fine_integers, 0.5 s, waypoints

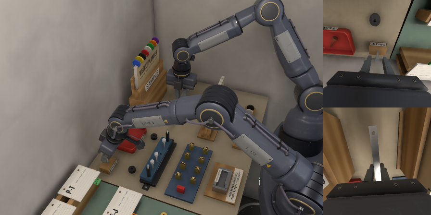R 529 -163 116, 0 0 -100, -100 6 0, 17. L 706 161 71, 39 -2 -92, 6 100 0, 32. Base. Camera 247 808 962, 27 -70 -66, -94 -33 -3
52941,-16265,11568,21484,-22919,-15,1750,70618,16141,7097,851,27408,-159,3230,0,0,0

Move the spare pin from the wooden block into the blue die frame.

52921,-16283,11572,21494,-22845,-73,22,70618,16141,6497,848,27394,-166,30,-22,17,-1
